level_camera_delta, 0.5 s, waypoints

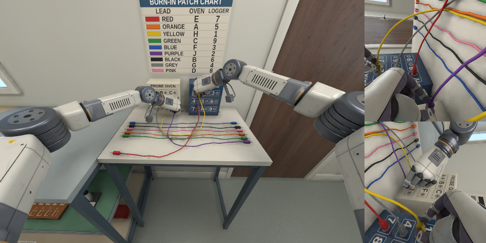R 88 246 605, -2 71 71, -100 0 -3, 2, tips 16 35 124, 16 58 125, 7 45 63, -10 43 57, -22 42 51. L -43 343 608, 5 71 71, -100 0 7, 0, tips 15 -36 124, 16 -58 125, 7 -45 63, -10 -42 56, -22 -42 51. Base. Head 0 34. Camera 399, 0 56 83, 100 0 0

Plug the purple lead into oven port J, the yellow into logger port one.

R501500511500500500499t501507498i501494498m500500500r500500500l500500500 L499500511500500500501t503484495i502516494m500500500r500500500l500500500 B500500500 E499500
